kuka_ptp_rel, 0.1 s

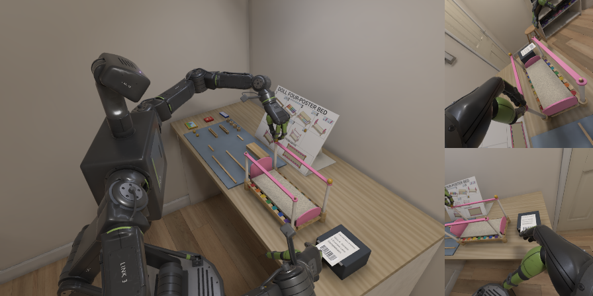R joints 53 78 -55 99 -57 55 -165, 448 -287 180, -25 71 -66, 97 18 -18, 96, tips 15 -12 123, 21 106 124, 4 106 125, -13 107 122, -28 104 102. L joints 101 53 -96 87 117 -59 -35, 539 207 222, 2 -3 -100, -45 89 -4, 1, tips 15 -39 123, 24 -51 125, 6 -58 126, -10 -43 56, -22 -42 51. Torso joints 350. Base. Camera 271 -718 839, 4 82 -57, 99 -10 -7

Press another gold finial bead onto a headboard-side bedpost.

L: PTP_REL {A1 -0.38, A2 0.01, A3 0.00, A4 -0.03, A5 -0.12, A6 0.27, A7 -0.18}
L: GRIP(0.0)
L: SET_thumb({thumb_x 0.0, thumb_y 3.4, thumb_z 1.5})
L: SET_index({index_x 0.4, index_y -2.2, index_z 1.2})
L: SET_middle({middle_x 0.1, middle_y -2.1, middle_z 1.5})
